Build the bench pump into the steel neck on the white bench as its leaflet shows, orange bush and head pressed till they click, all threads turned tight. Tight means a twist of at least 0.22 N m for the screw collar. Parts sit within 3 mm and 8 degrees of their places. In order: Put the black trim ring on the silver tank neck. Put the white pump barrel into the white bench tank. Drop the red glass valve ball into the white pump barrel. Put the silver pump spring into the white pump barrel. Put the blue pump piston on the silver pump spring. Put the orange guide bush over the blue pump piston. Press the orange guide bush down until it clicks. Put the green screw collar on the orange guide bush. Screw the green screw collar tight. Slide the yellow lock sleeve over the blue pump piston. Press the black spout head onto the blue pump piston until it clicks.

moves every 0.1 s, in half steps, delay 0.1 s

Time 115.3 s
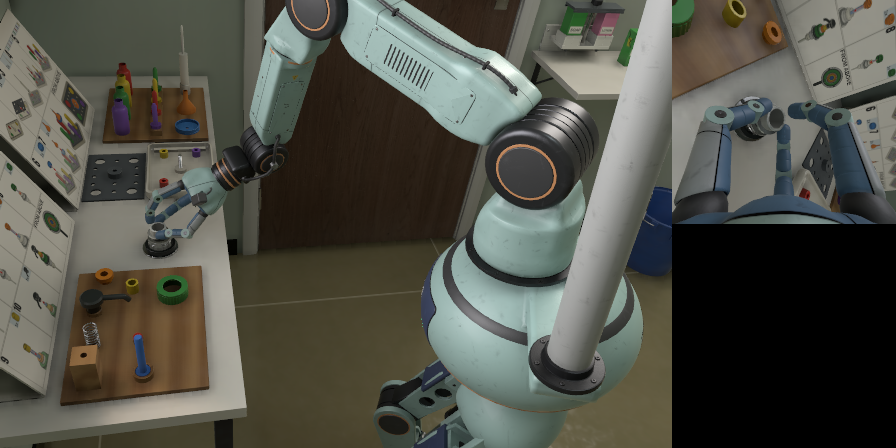C538 R431693478422555469443459571025t500476647i512507644m479511646e504577477

hold
R500502500
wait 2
Rt500503499m502496499
Rt500499500m501500500
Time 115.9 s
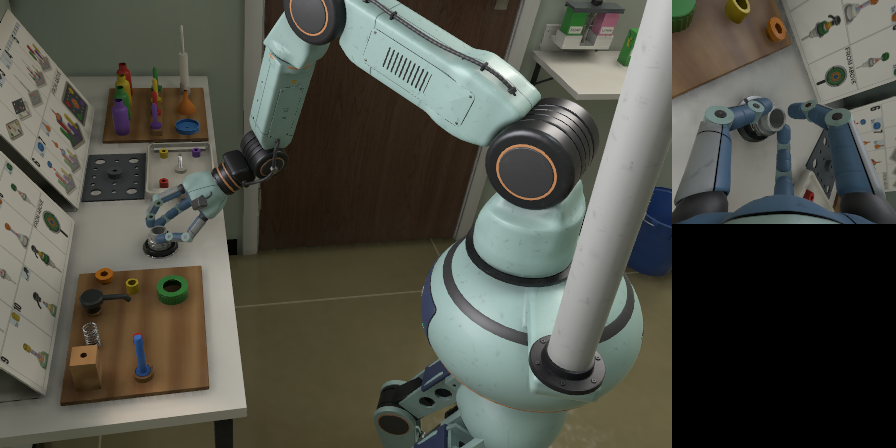C538 R431694478422555469443459571025t500476647i512507644m479512646e504578477

Rt500498500i502501500m498501500
Rt500496500i504502500m496502500
Rt500492500i512507502m492504500
Ri513507502m491504500
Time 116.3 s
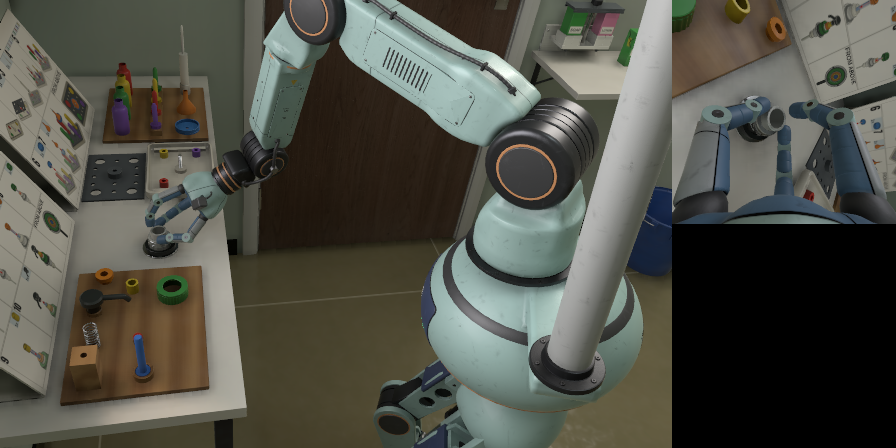C538 R431694478422555469443459571035t500471647i516510644m475514647e504578477

Rt500496500i511506502m496502500
hold
Ri503502501m501500500
R500498500i502501501
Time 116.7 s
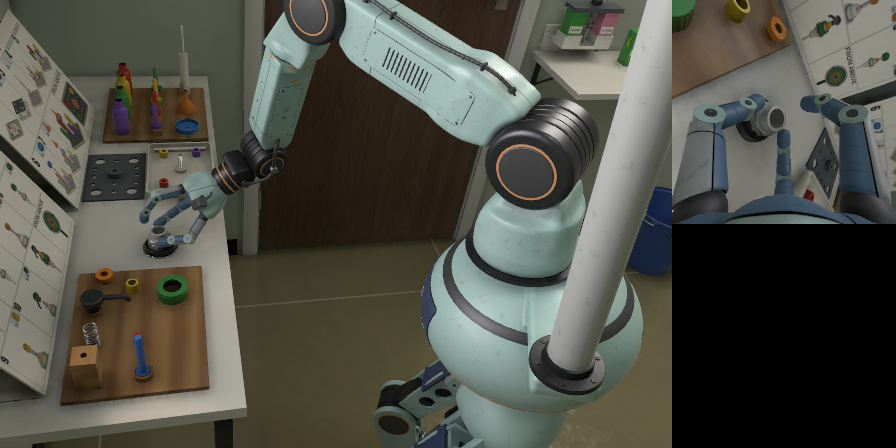C538 R431694478422555469443459571048t500467647i527515646m471516647e504578477

R500492500
R500482500
R502468490
R507452474500498498500
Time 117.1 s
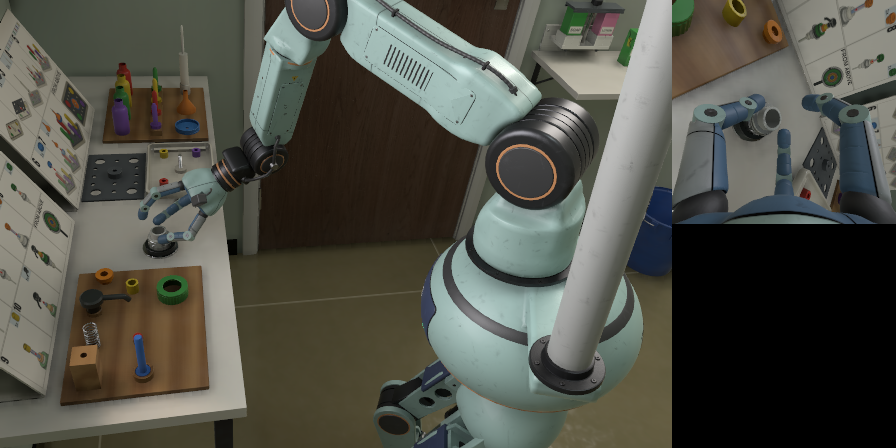C538 R431690477422555469443459571049t500467647i528516647m472516647e505574476

R512454448502494496500
R519478419502492496500
R524496399502490494500
R526502395502488494500
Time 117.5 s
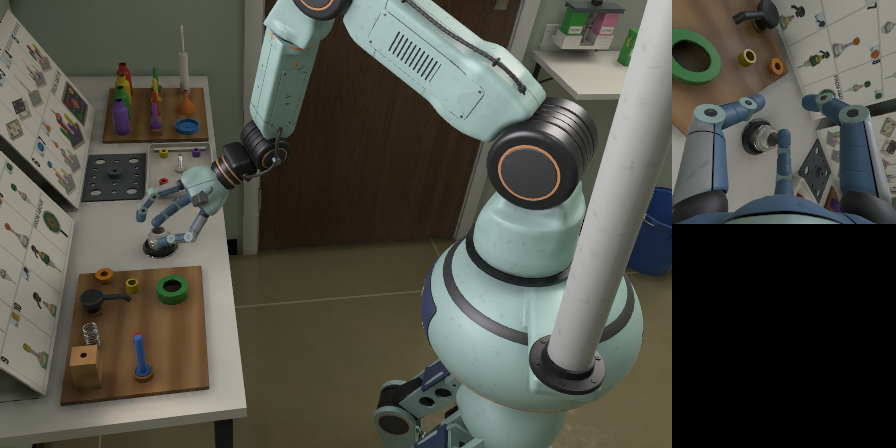C538 R435684461426558467438460567049t500467647i528516647m472516647e504565468

R524504397502488494500
R526506395502490494500
R526504395504490494500
R524504397504488494500
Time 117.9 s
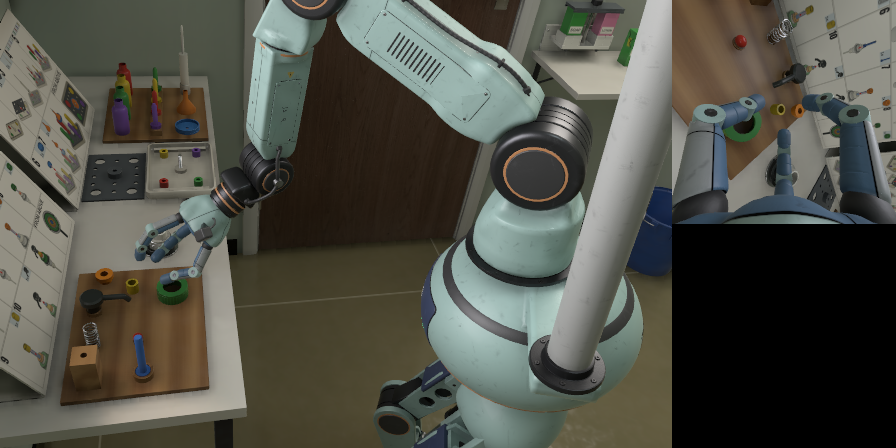C538 R442685435432563462430461560049t500467647i528516647m472516647e500561455

R521514409502490494500
R517530427502492496500
R512536454
R505534478500498498500
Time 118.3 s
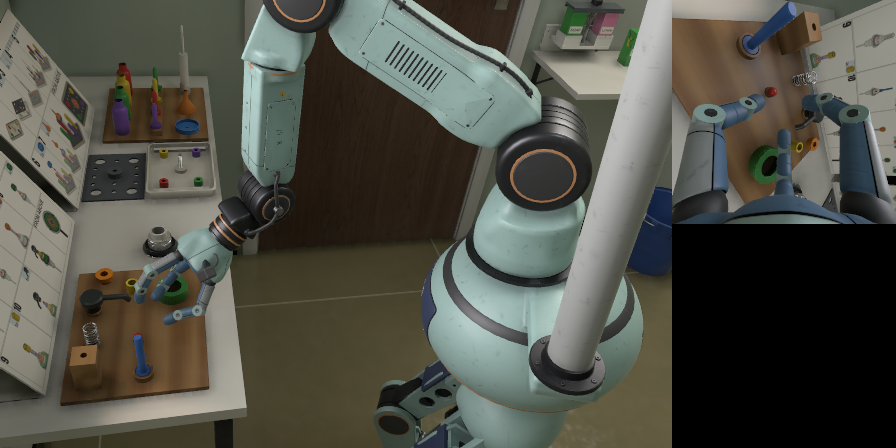C538 R445691422435565460427461556049t500467647i528516647m472516647e496563446

R500520496
hold
R502502502
hold
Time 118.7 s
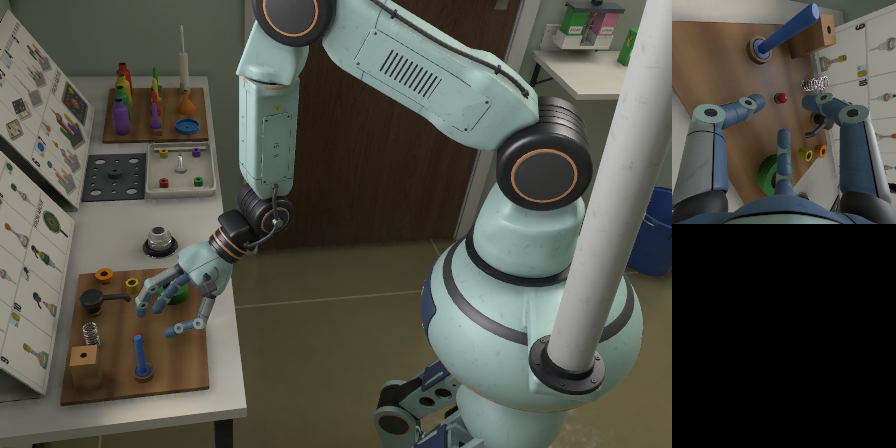C538 R445693422436565460426462556049t500467647i528516647m472516647e495566446

R500500500
hold
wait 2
R490506494t500511500i491495500m510494500
R478510487t500502500i498499500m501499500
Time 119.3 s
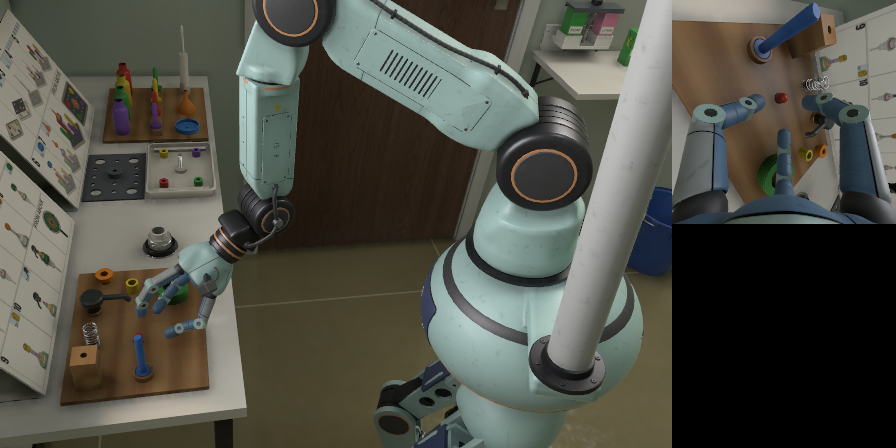C538 R444694421436565460426462556045t500470647i526515647m473515647e495566445

R469516481t500504500i497498500m503498500
R465520479t500505500i495497500m505497500
R473522483t500506500i495497500m504498500
R482518489t500505500m505497500
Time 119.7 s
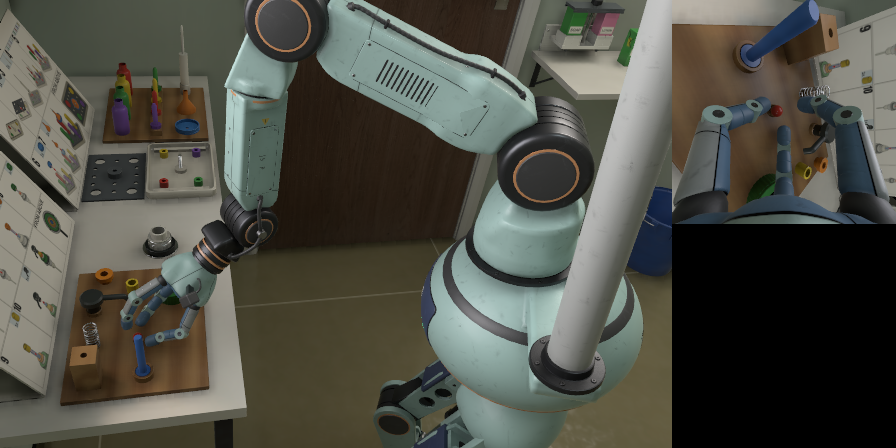C538 R438698417436565460426462556031t500477647i520512647m479512647e492571441

R492510496t500502499i498499499m502499499
Rt500501500i499500500m502499500
hold
hold
Rt500510500i491495500m509495500
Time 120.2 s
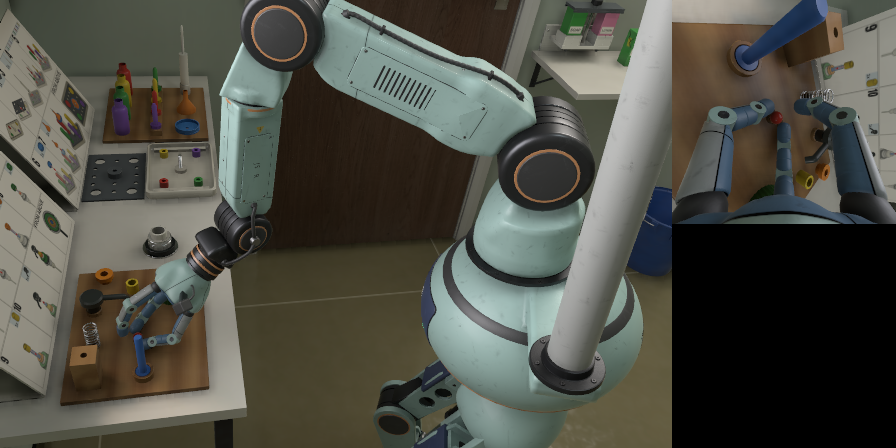C538 R437699416436565460426462556026t500479647i518511647m482511647e491572441

R500502500t500504498i496497498m504498498
Rt500504500i496498500m504498500
Rt500502499i499499499m502498499
Rt500506499i495497498m505496498
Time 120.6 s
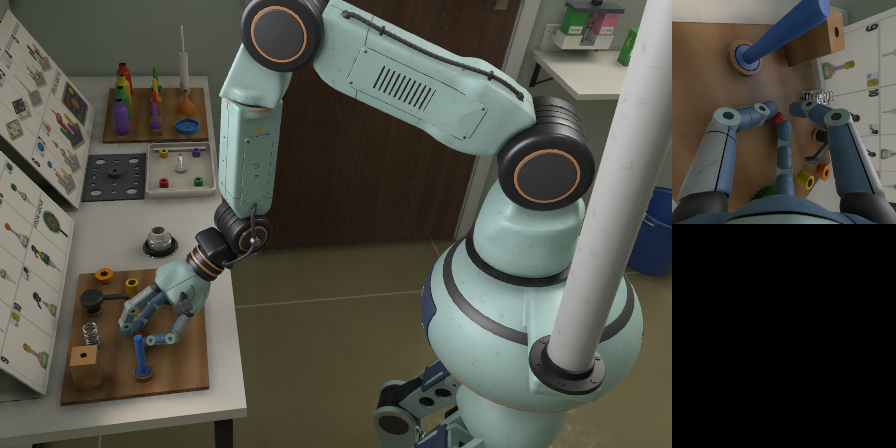C538 R437699416436565460426462556017t500484647i514508646m486509647e491572441

Rt500506498m506496497
Rt500505498
Rm505494497
R500502500
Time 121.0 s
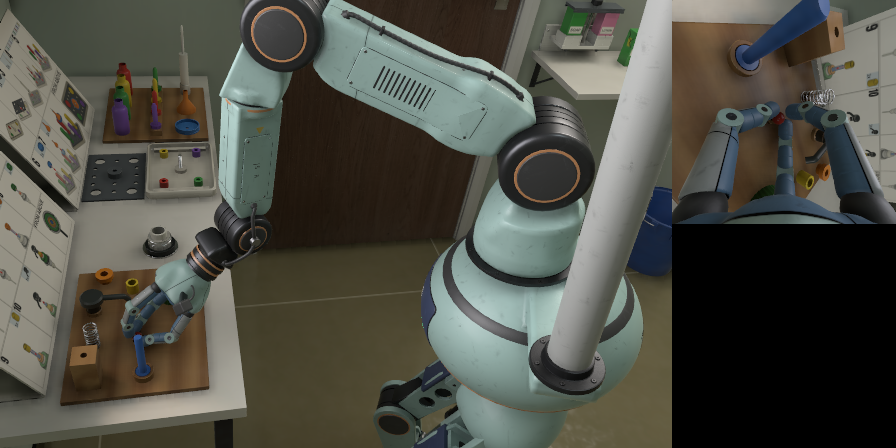C538 R437699416436565460426462556011t500485646i509505644m487510646e491572441

hold
hold
hold
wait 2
R500496500m503493498
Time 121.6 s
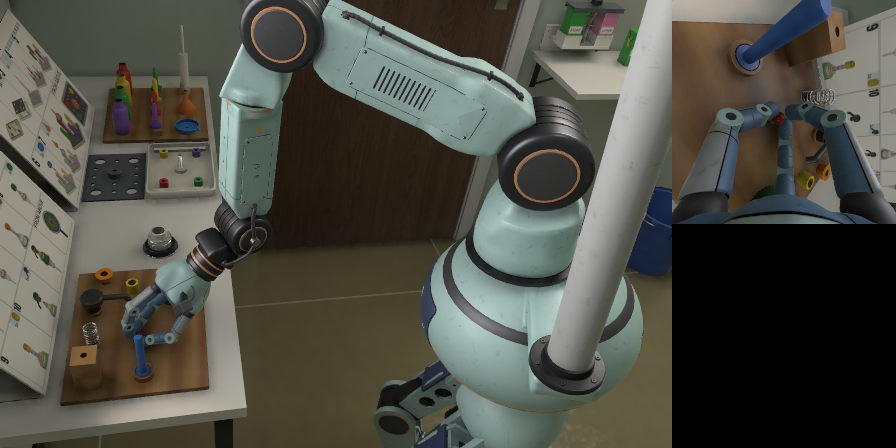C538 R437700416436565460426462556011t500485646i509505644m487510646e491572441

R500484502
R502470514
R503458534500502500500
R504460562500506500500
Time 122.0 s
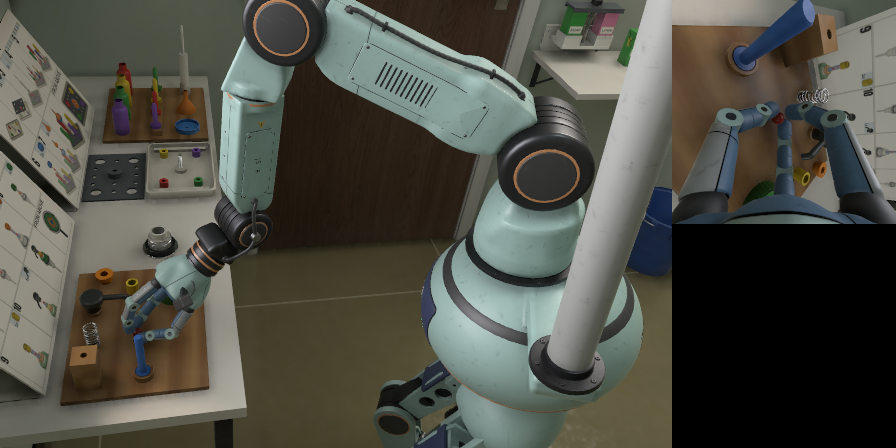C538 R437694420435565460427462557012t500485646i509505644m486509647e494567443

R505478588500508500500
R506492604500508500500
R508494608500508500500
R508494610500510500500
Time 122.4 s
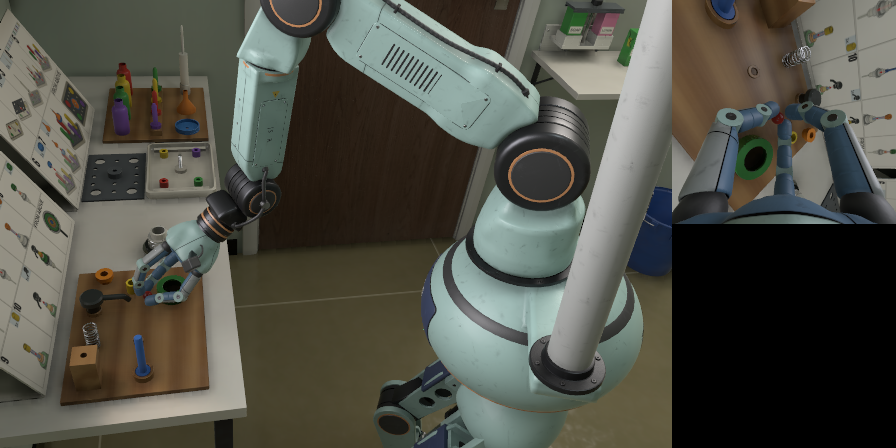C538 R438691438434565464430462560012t500485646i509505644m486509647e499564456

R508494606500510500500
R506494606500510500500
R508494606500510500500
R508496602500510500500
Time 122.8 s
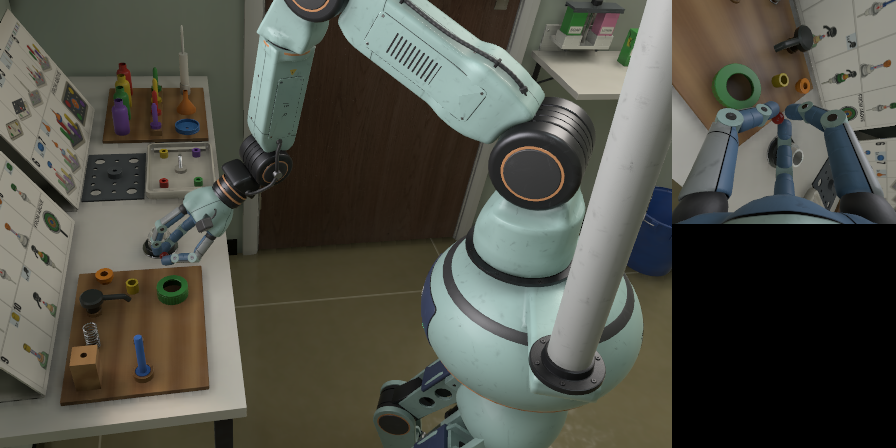C538 R439689462431565468434462565012t500485646i509505644m486509647e505565470

R505496588502508500500
R503496572502508500500
R502498546
R501498524500502500500
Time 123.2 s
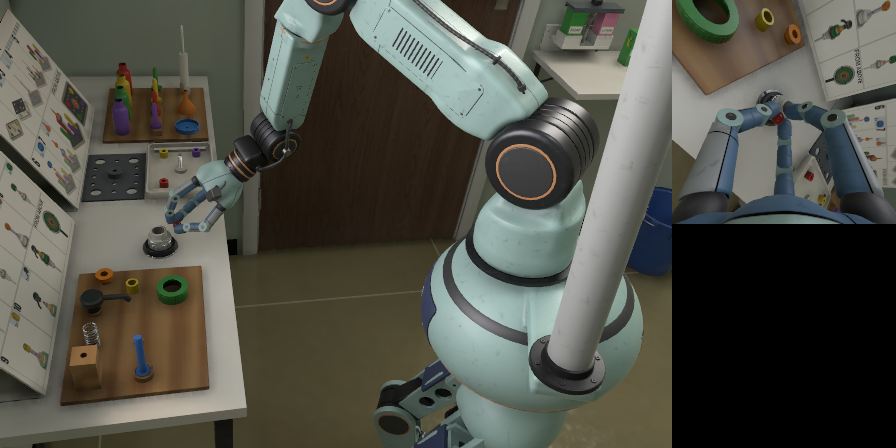C538 R441688480429565473438462569012t500485646i509505644m486509647e509566477

hold
hold
hold
hold
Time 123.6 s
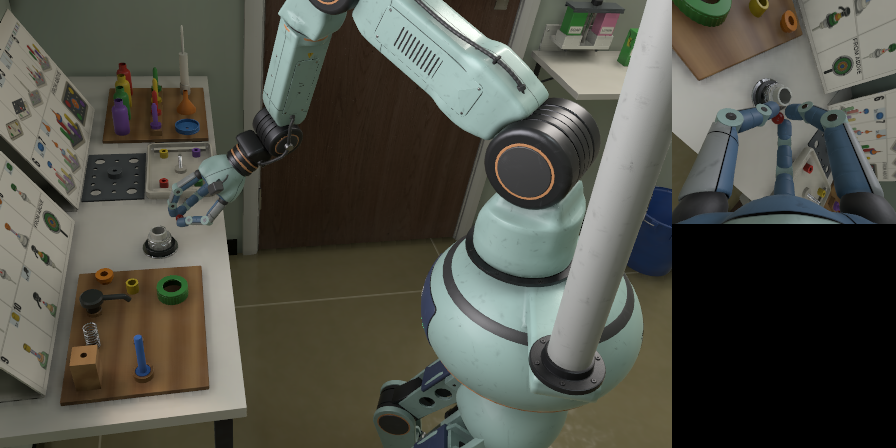C538 R441688481429565473439462569012t500485646i509505644m486509647e509566477

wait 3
R494500498
R484500493
R470500489
R461502485
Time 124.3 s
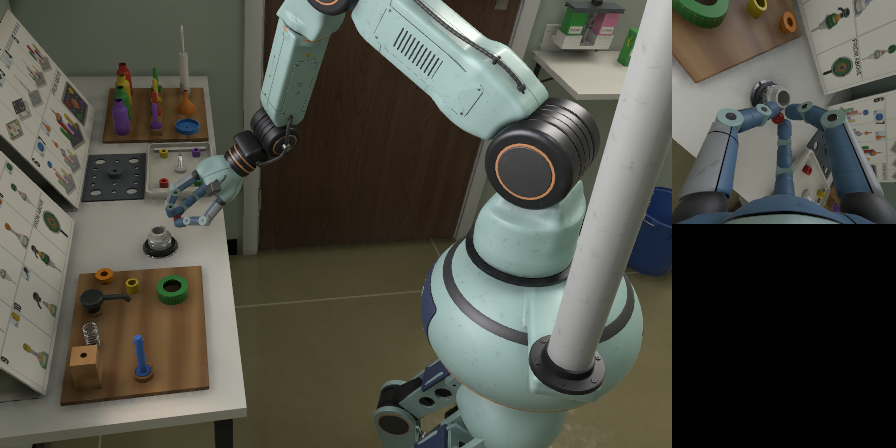C538 R438688480429565473439462569012t500485646i509505644m486509647e507567476

R462506487
R470508489
R484512495
R496514498
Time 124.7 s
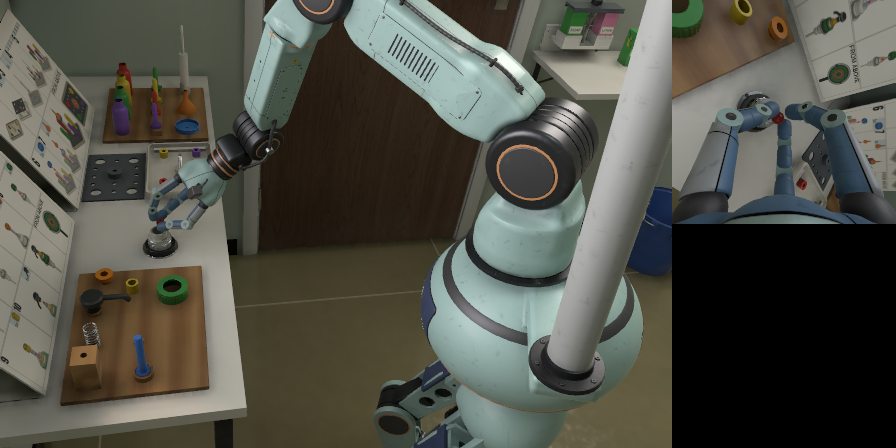C538 R431689478429565473438462569012t500485646i509505644m486509647e505570473

R500510500
hold
R500500500
hold
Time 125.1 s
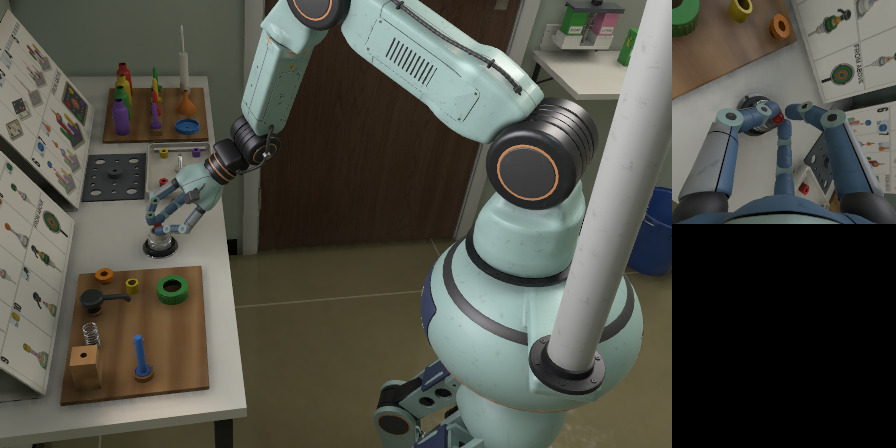C538 R431691478429565473439462569012t500485646i509505644m486509647e504571474

Rt500503499m503495498
Rt500501499m501498499
Rt500499500i501501500m499501500
Rt500497500i503502500m497502500
Rt500495500i505503500m496502500
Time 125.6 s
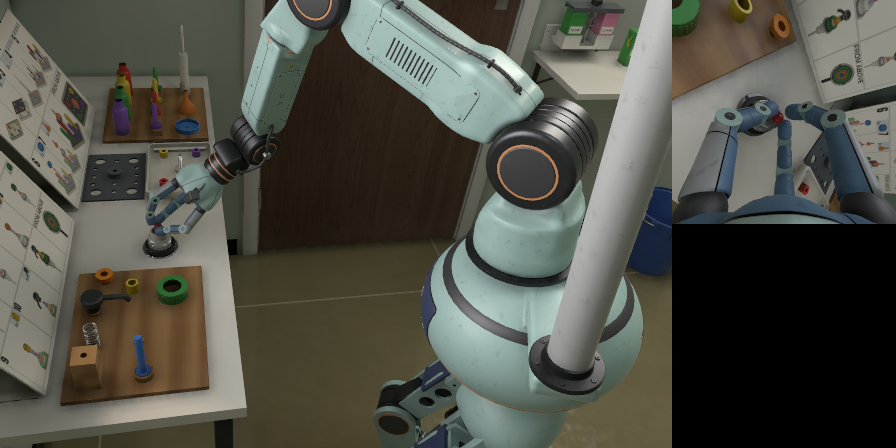C538 R431691478429565473439462569015t500483647i510506644m485510647e504571474

Rt500491500i510506502m492504500
Ri510505502m494503500
Ri508504502m496501500
hold
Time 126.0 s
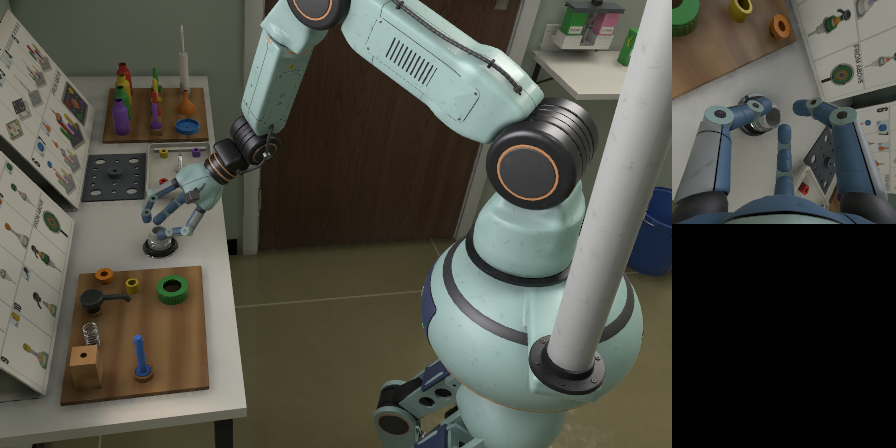C538 R431691478429565473439462569033t500475647i520511646m478513647e504571474

hold
hold
R500498500
hold
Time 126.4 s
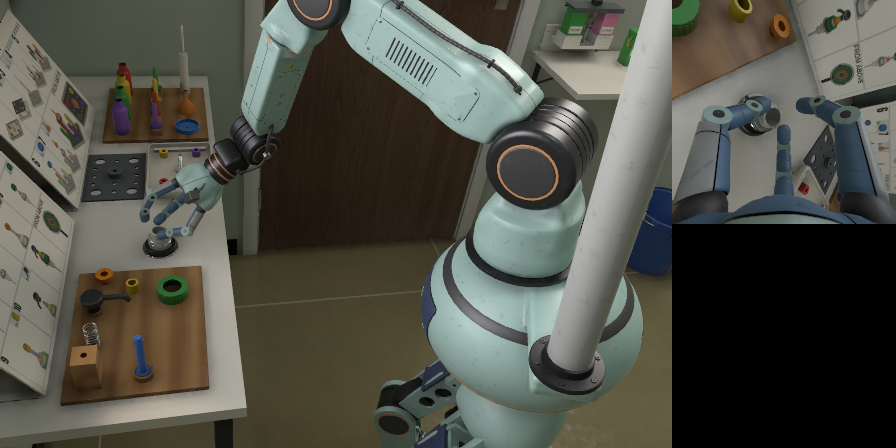C538 R431691478429565473439462569034t500474647i521512646m478513647e504571474

R500498500
R500496500
R500488500
R500480496
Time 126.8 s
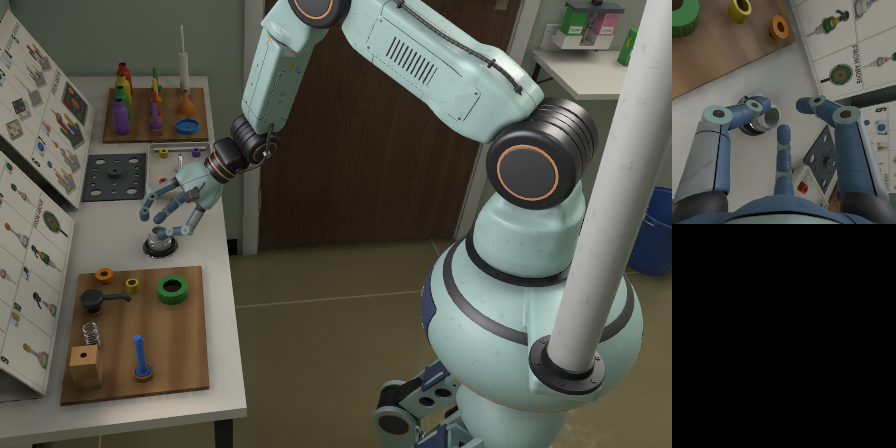C538 R431690478429565473439462569035t500474647i521512646m478513647e505569473

R499474476
R498476452498498502500
R495486426498494504500
R495498408498494504500
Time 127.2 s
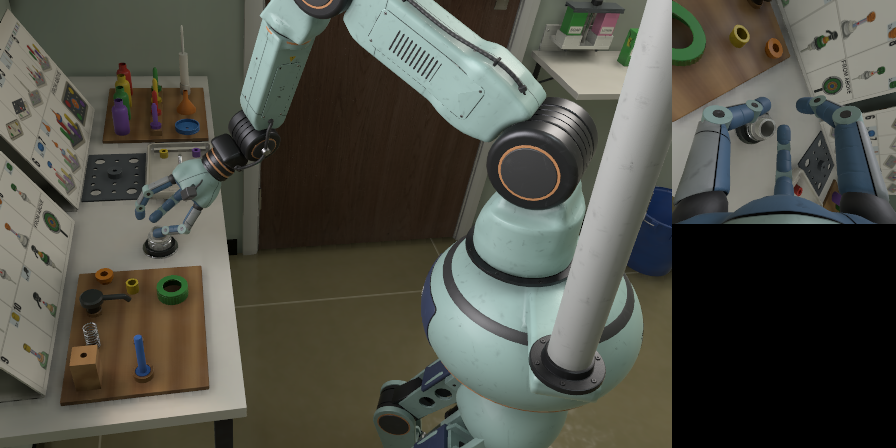C538 R431685468429564471438462568035t500474647i521512646m478513647e504565468

R496502398498494504500
R496502398498494504500
R496504400498492502500
R494504400498492504500
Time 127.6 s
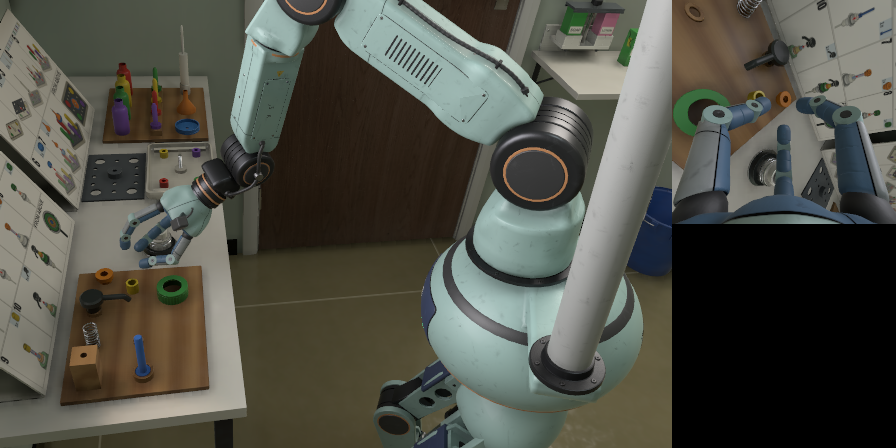C538 R430686443429562466435461566035t500474647i521512646m478513647e499564457

R494502400498494504500
R496502400498494504500
R497502412498494504500
R497502426
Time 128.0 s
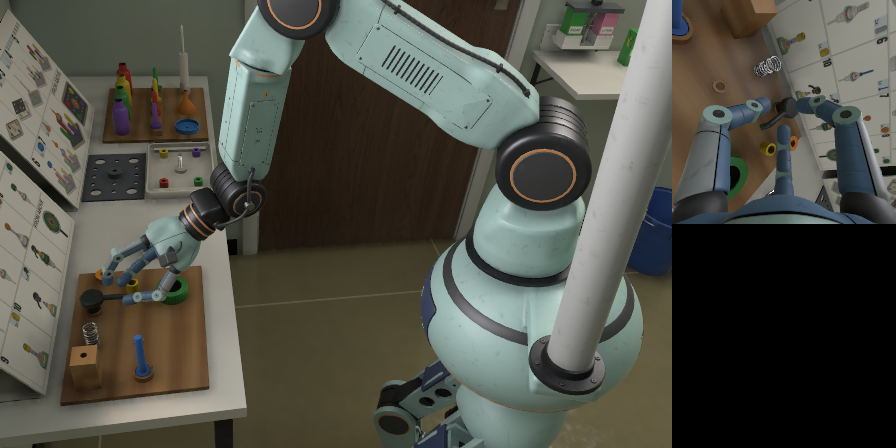C538 R429686425428559463434460564035t500474647i521512646m478513647e495564445

R498502450500496502500
R499502472
R500500488
R500500496
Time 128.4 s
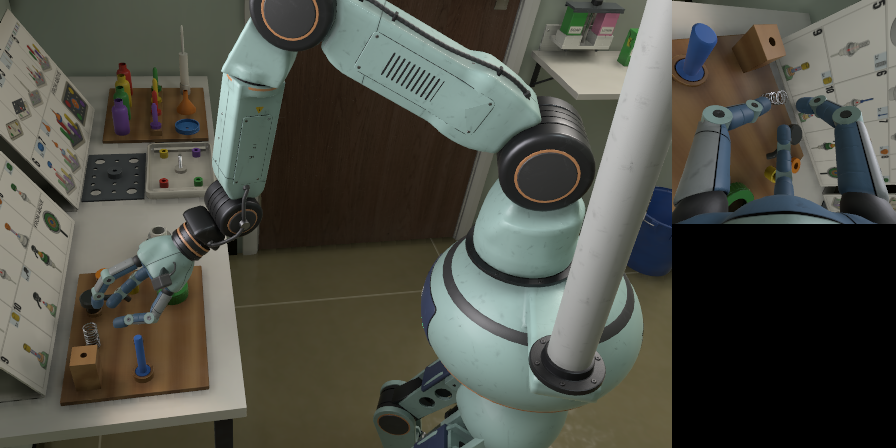C538 R428686417429559462433459562035t500474647i521512646m478513647e494565440

hold
hold
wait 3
R490504496
R478512489
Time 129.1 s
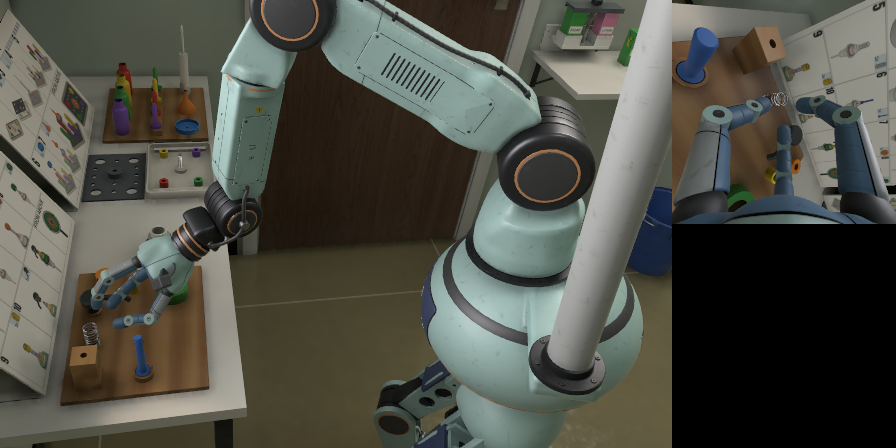C538 R428686417429559462433459562035t500474647i521512646m478513647e494565439

R469520483
R463522481
R471522483
R482518489
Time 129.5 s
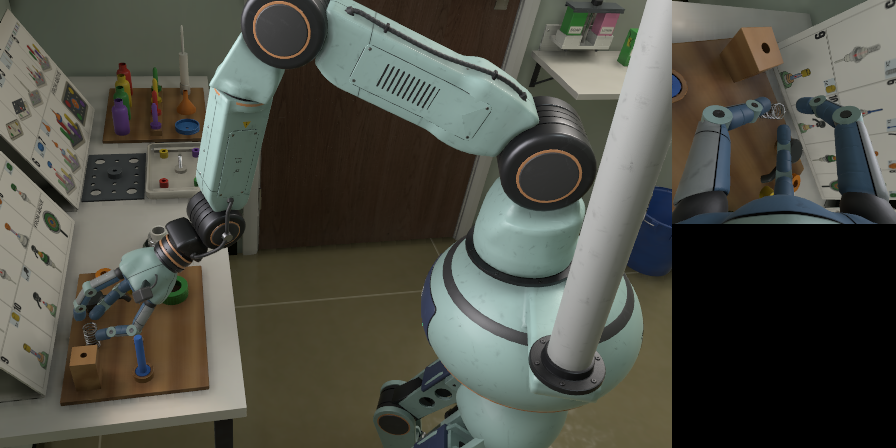C538 R421691413429559462433459562035t500474647i521512646m478513647e491571436

R492510496
hold
hold
Rt500506500i495498501m506497500
Rt500504500i499500500m502499499
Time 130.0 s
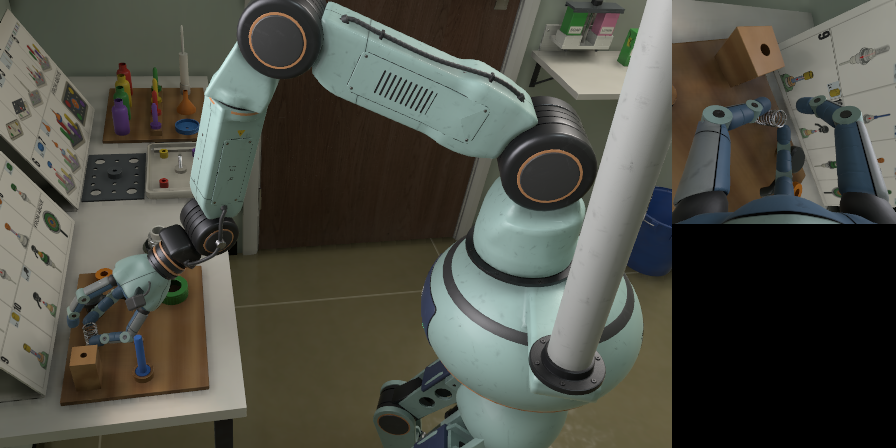C538 R420692412429559462433459562033t500476647i521512647m479512647e491572436

Rt500504499i496498498m505497498
Rt500505500i495497500m505497500
Ri497498500m503498500
Rt500499500i497498501m498501501
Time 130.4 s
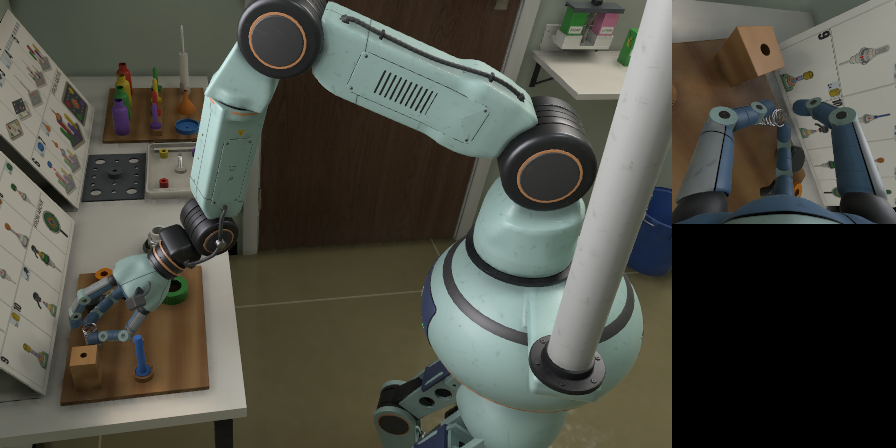C538 R420692412429559462433459562022t500481647i516509646m483510647e491572436

Ri496498500
Rt500505498i497498498m506496498
Ri497498498
hold
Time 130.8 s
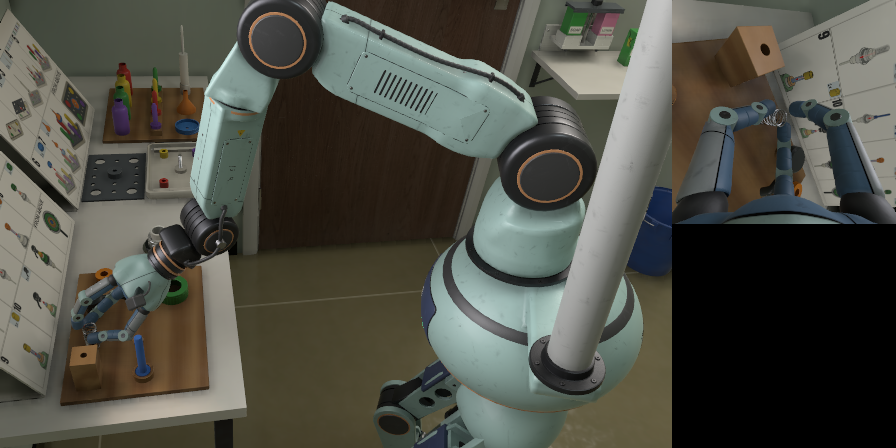C538 R420692412429559462433459562019t500482646i512507645m484511647e491572436

R500498500m504496498
R500488500m503495498
R500476502
R502454508
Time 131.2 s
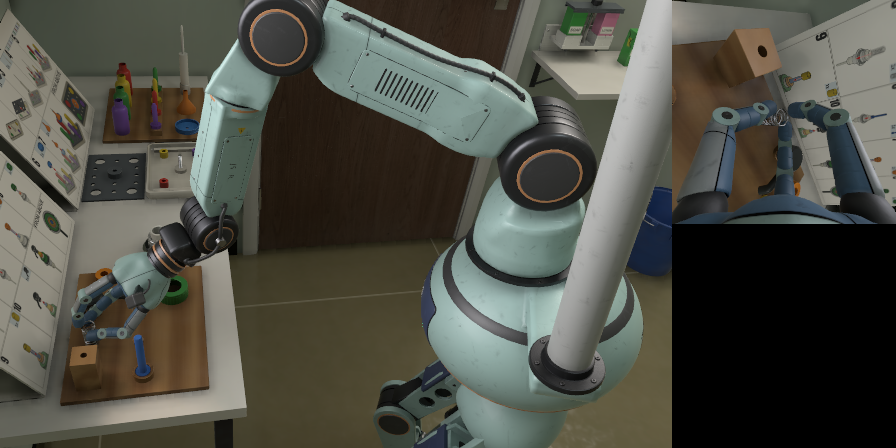C538 R420690412429559462433459562018t500482646i512507645m484511647e492570436

R507438520
R516448553500502500500
R527472583500504500500
R531490599498506500500
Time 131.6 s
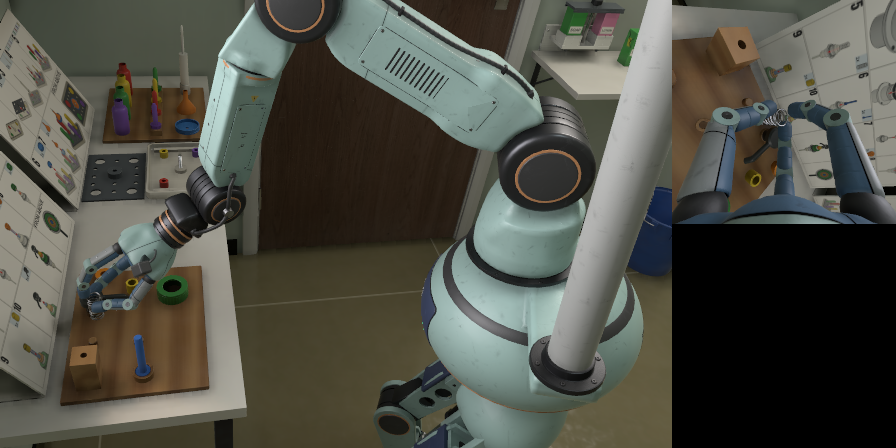C538 R423680423428559463434459564018t500482647i512507645m484511647e497560443

R532498601498506500500
R532502603500506500500
R532502601500506500500
R532502601500506500500
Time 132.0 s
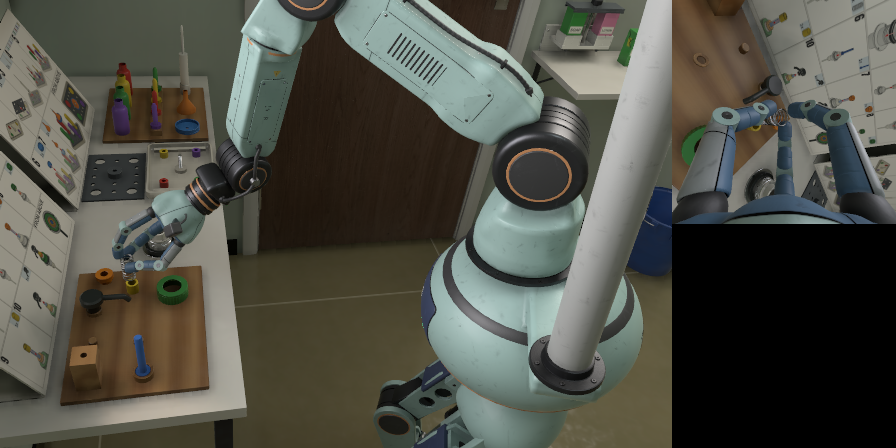C538 R430680446426558466437460567018t500482647i512507645m484511647e501560457

R530502601
R530502601500504500500
R532502603500506500500
R529502589502506498500
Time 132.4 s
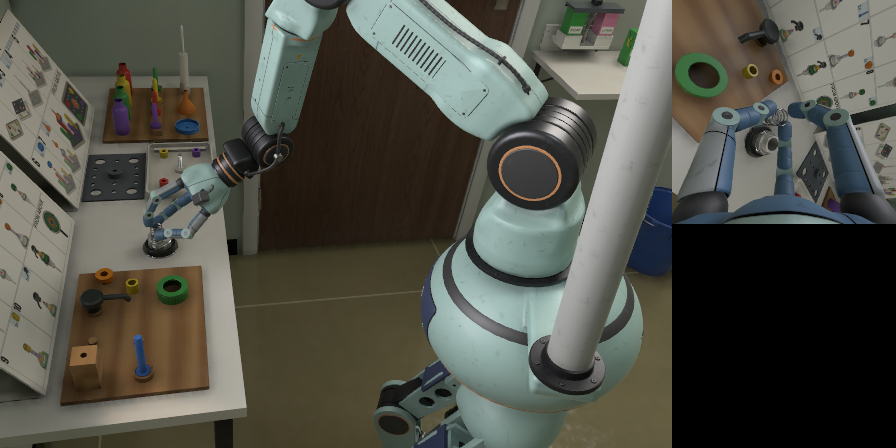C538 R437680468425558469440460569018t500482647i512507645m484511647e507561470

R525500579502506498500
R516500553
R509500532500502500500m502494498
R504500514
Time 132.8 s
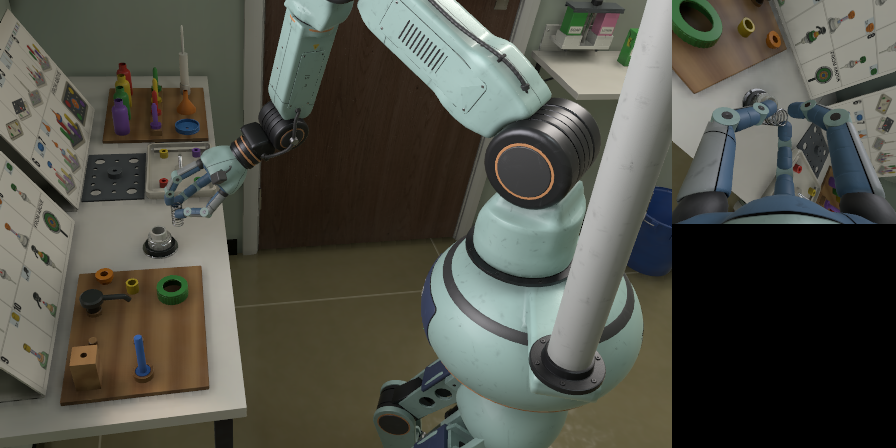C538 R441680481425559471441460570018t500482647i512507645m484510647e511562477

hold
hold
hold
hold
hold
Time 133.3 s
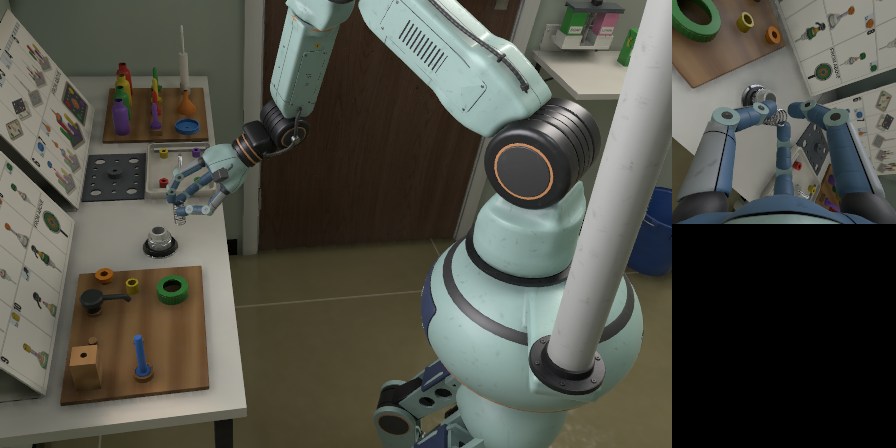C538 R441680481425559471442460570019t500482647i512507645m483510647e511562477

hold
R494500498
R484500495
R470500491
R462500487500500502500
R462504487m504496498
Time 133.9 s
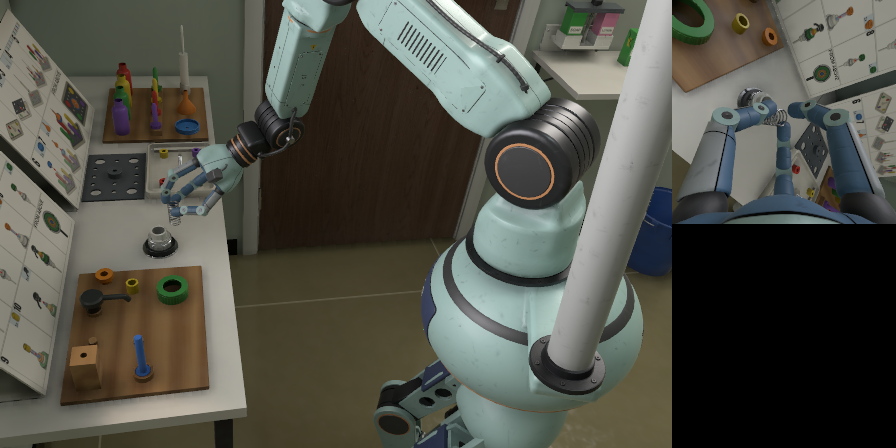C538 R436680480424559471442460570019t500482647i512507645m483510647e509563475

R470508491
R482512493
R494514498
R500514500
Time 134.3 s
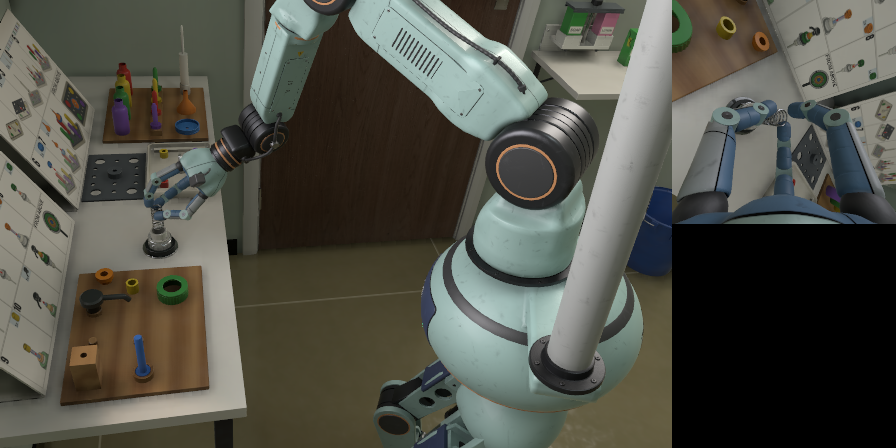C538 R431683478424558471442459570018t500482647i512507645m483510647e507566474

R500512500
R500510500
R500508500
hold
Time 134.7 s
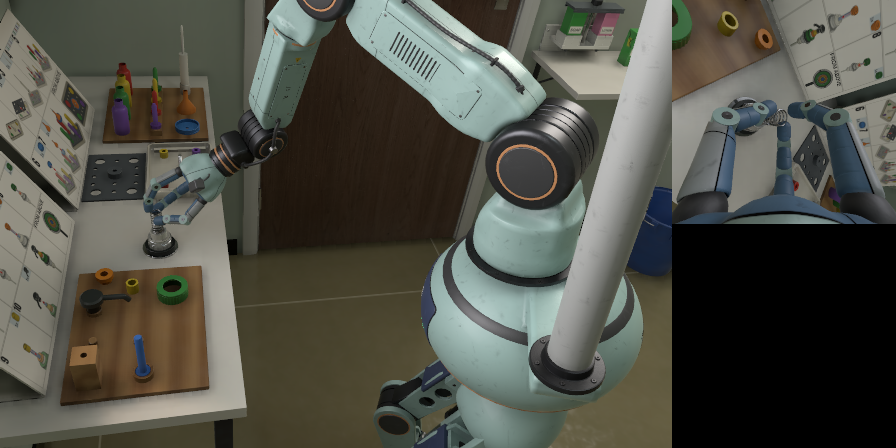C538 R431685478424558471442459570018t500482647i512507645m483510647e506568475

R500502500
hold
hold
R500510500
R500518500
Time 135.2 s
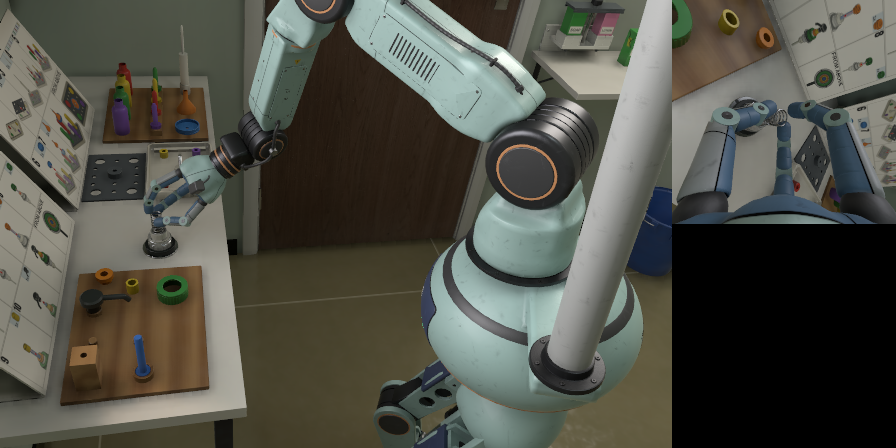C538 R431685478424558471442459570018t500482647i512507645m483510647e506569475

R500522500
R500520502
hold
R500504500
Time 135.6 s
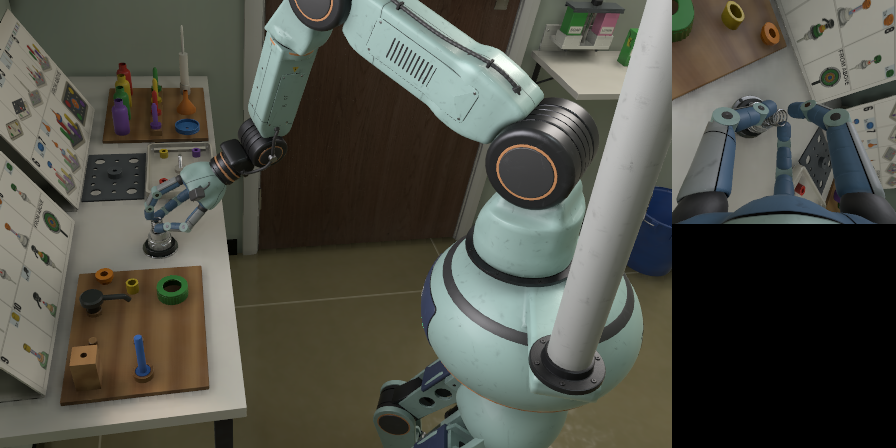C538 R431690478424558471442459570018t500482647i512507645m483510647e505573476

hold
hold
Rt500503499m503497498
Rt500501500m501499500
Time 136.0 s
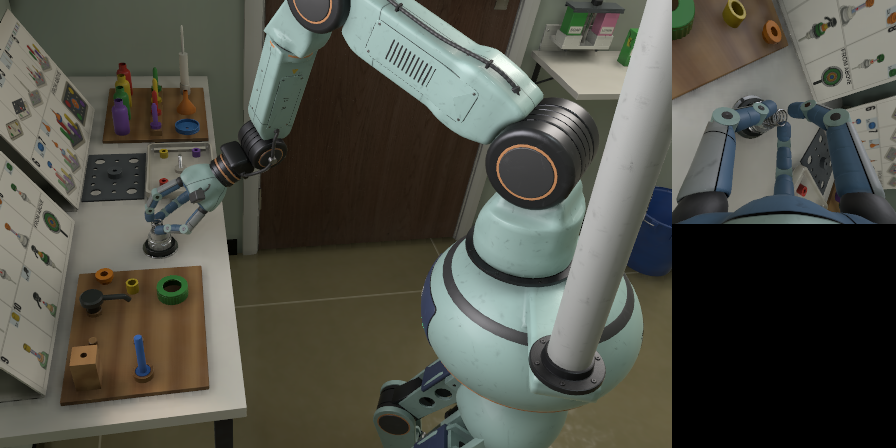C538 R431690478424558471442459570018t500482647i512507645m483510647e505573476

Rt500499500i501501500m499500500
Rt500497500i503502500m497501500
Rt500495499i505503500m495502499
Rt500492499i509505501m493504499
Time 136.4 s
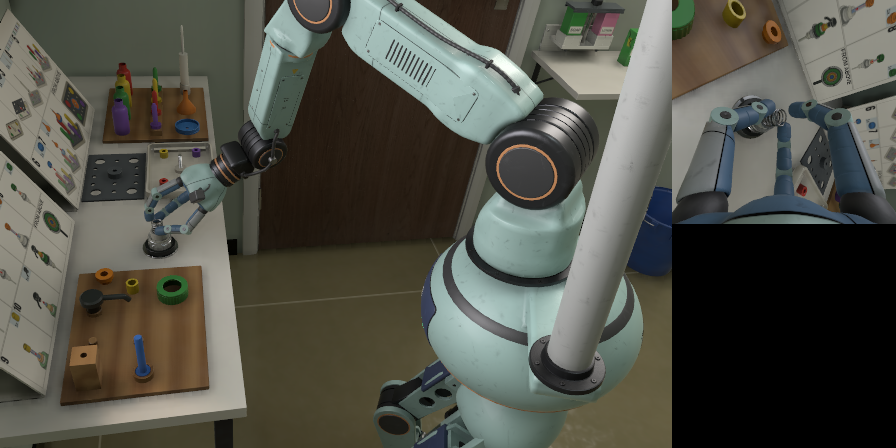C538 R431690478424558471442459570024t500478647i514508645m480511647e505573476

Rt500494500i508505502m496503500
Ri506504501m498501500
hold
R500498500i502501500
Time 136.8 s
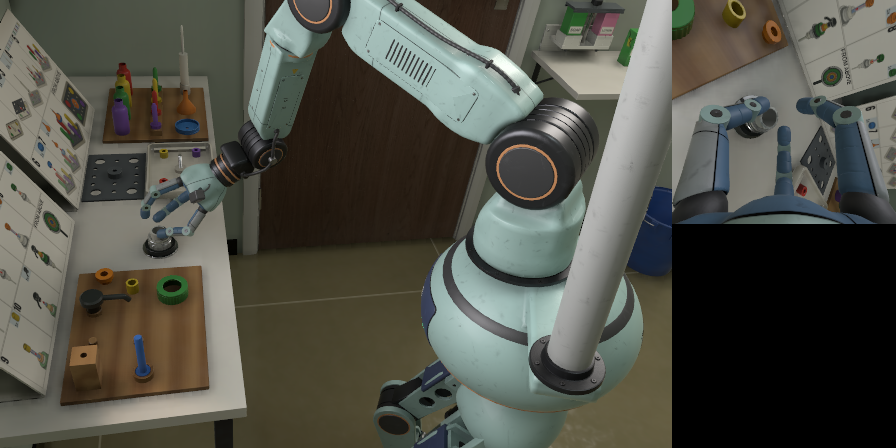C538 R431690478424558471442459570038t500473647i522513646m476514647e505573476

R500496500
R500490500
R502480498
R502462488502498496500
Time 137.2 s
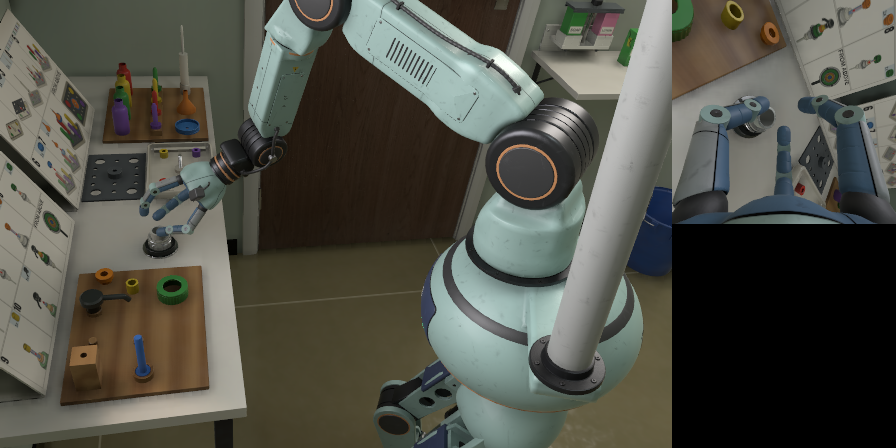C538 R431687478424558471442459570038t500472647i523514646m476514646e505570475

R503448474504496492500
R506454450509494484500
R509466428513492478500
R511478416515490475500
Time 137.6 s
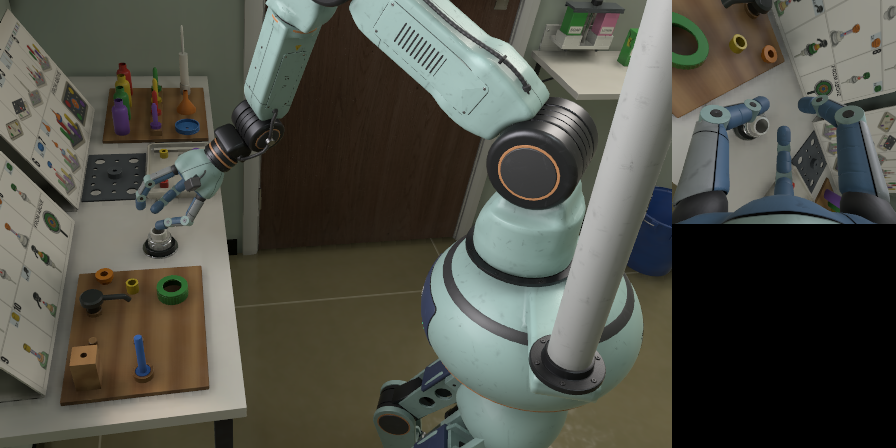C538 R433678467432568472435461565038t500472647i523514646m476514646e507557466

R511486412517488473500
R509488410517488473500
R509490410515490473500
R509492412515490473500
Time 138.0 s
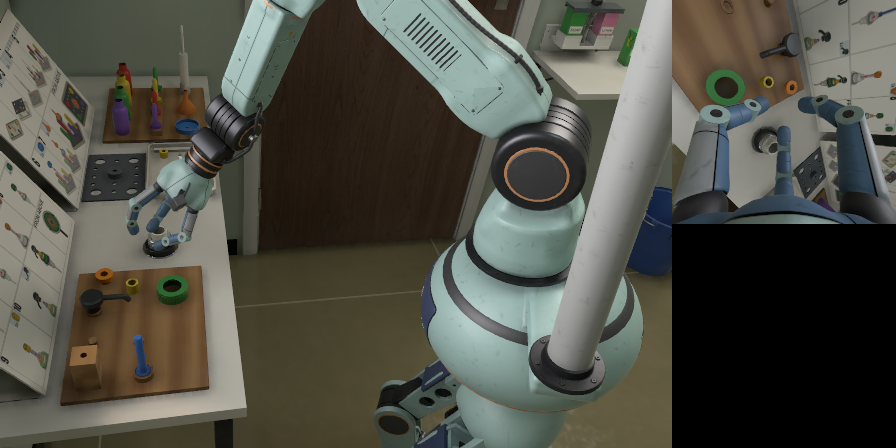C538 R436676448449583476423468555038t500472647i523514646m476513646e507547450

R509494418515490475500
R508494430513492478500
R506496440511492482500
R506496446509494484500
